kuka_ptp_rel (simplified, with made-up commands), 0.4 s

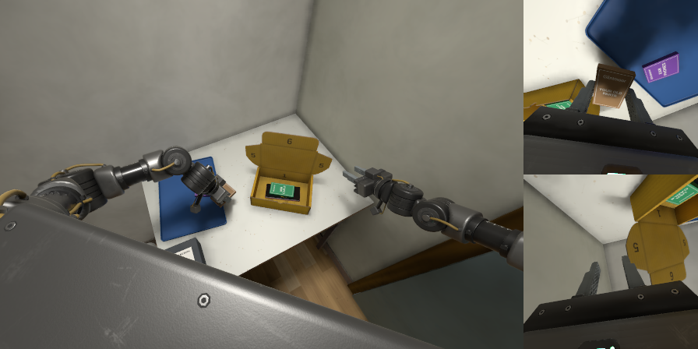R joints 57 37 -100 83 6 -10 70, 644 -150 178, 65 58 -49, -66 75 0, 40. L joints 28 44 -53 103 -61 -47 91, 456 285 95, 30 -8 -95, 40 92 5, 55. Torso joints 922. Base. Head 18 56. Camera 118 22 826, 53 17 -83, 30 -95 0

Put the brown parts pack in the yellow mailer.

R: PTP_REL {A1 -0.01, A2 0.01, A3 0.00, A4 -0.07, A5 0.01, A6 0.09, A7 0.02}
L: PTP_REL {A1 5.54, A2 -4.44, A3 -2.37, A4 -5.47, A5 -0.12, A6 4.31, A7 -15.37}
L: GRIP(52.8)
